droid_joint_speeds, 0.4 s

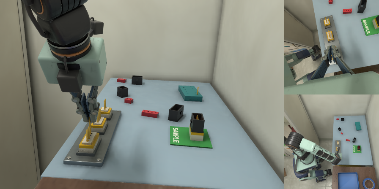R joints 56 11 21 131 35 53 -129, 360 -67 90, 19 49 -85, 93 -36 0, 2. Torso joints 235. Base. Camera 306 -566 301, 31 90 -32, 95 -31 4

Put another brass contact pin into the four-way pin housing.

[-0.01, 0.08, 0.00, 0.02, 0.01, -0.09, -0.05, 1.00, 0.000, 0.000, 0.000, 0.000]
